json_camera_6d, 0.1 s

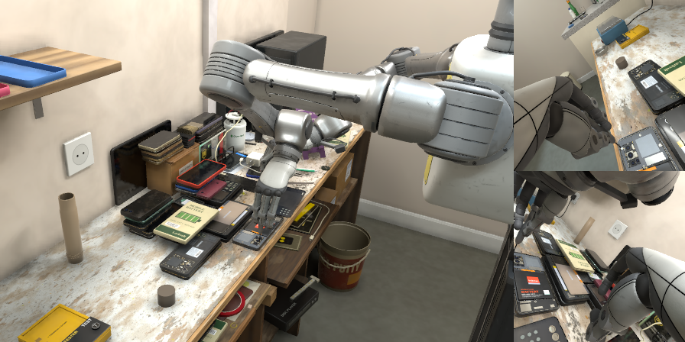R 40 17 1322, -45 85 28, -83 -28 -47, 12, tips 16 31 122, 18 71 124, 7 47 80, -11 44 71. L 13 111 1145, -14 92 38, 32 -32 89, 0, tips 17 -43 133, 26 -59 136, 6 -60 136, -11 -72 132. Camera 710, 5 -89 -46
{"right": {"position": [0.040, 0.017, 1.322], "rotation": [0.321, 0.446, -0.836, -0.835, -0.283, -0.472], "gripper": 0.012, "thumb": [0.016, 0.031, 0.122], "index": [0.018, 0.071, 0.124], "middle": [0.007, 0.047, 0.080], "ring": [-0.011, 0.044, 0.071]}, "left": {"position": [0.013, 0.111, 1.145], "rotation": [-0.938, -0.245, 0.245, 0.317, -0.318, 0.894], "gripper": 0.000, "thumb": [0.017, -0.043, 0.133], "index": [0.026, -0.059, 0.136], "middle": [0.006, -0.060, 0.136], "ring": [-0.011, -0.072, 0.132]}}

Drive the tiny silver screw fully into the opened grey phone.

{"right": {"position": [0.040, 0.018, 1.322], "rotation": [0.321, 0.446, -0.836, -0.835, -0.283, -0.472], "gripper": 0.012, "thumb": [0.017, 0.031, 0.122], "index": [0.018, 0.070, 0.124], "middle": [0.007, 0.047, 0.080], "ring": [-0.010, 0.044, 0.071]}, "left": {"position": [0.012, 0.111, 1.145], "rotation": [-0.993, -0.114, -0.011, 0.031, -0.355, 0.934], "gripper": 0.000, "thumb": [0.020, -0.056, 0.129], "index": [0.023, -0.048, 0.131], "middle": [0.006, -0.057, 0.134], "ring": [-0.011, -0.072, 0.131]}}
